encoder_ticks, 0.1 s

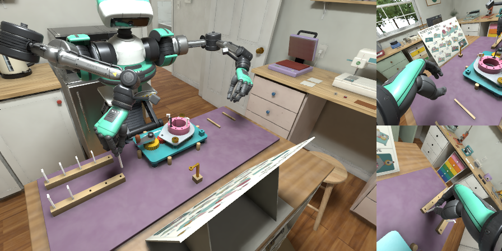R joints 132 40 -127 101 80 -92 119, 526 -264 138, 0 -2 -100, 40 -92 2, 0, tips 15 39 125, 17 54 126, 6 44 65, -10 42 58, -22 41 52. L joints 117 78 -106 102 126 -44 -10, 519 253 177, 1 -47 -88, -88 41 -23, 31, tips 15 -24 124, 23 -69 125, 6 -70 125, -10 -40 66, -22 -39 60. Torso joints 227. Base. Camera 1005 -380 558, -64 52 -57, 61 79 4
3555,2507,604,3196,2962,999,3403,0,15,39,125,17,54,126,6,44,65,-10,42,58,-22,41,52,3376,2937,836,3206,3482,1551,1939,31,15,-24,124,23,-69,125,6,-70,125,-10,-40,66,-22,-39,60,227,0,0,2048

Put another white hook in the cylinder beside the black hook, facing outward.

3585,2511,618,3271,2934,1064,3307,0,16,49,122,18,44,123,6,44,65,-11,42,58,-21,41,53,3375,2937,836,3206,3482,1552,1938,31,15,-24,124,23,-69,125,6,-70,125,-10,-40,66,-21,-39,60,227,0,0,2048
